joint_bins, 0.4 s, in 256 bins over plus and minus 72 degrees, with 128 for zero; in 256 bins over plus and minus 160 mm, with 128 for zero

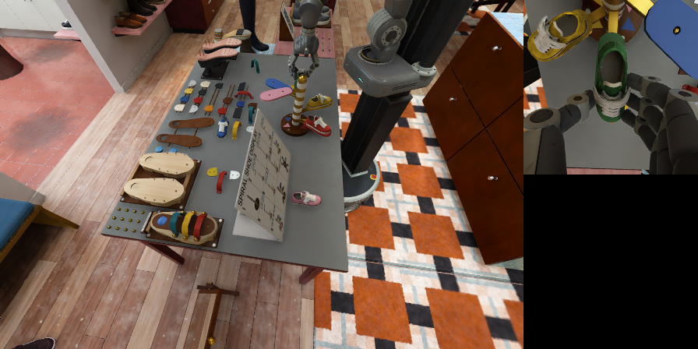R joints 14 2 -11 145 -9 36 -11, 365 -155 227, 0 1 -100, 92 -40 0, 37, tips 0 -31 176, 30 27 178, 0 30 178, -30 28 178. Torso joints 826. Base. Camera 818 772 858, -13 -53 -84, -96 27 -1

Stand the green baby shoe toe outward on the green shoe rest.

126 137 128 130 133 114 133 37 128 128 128 128 128 128 128 128 128 128 128 128 128 128 128 128
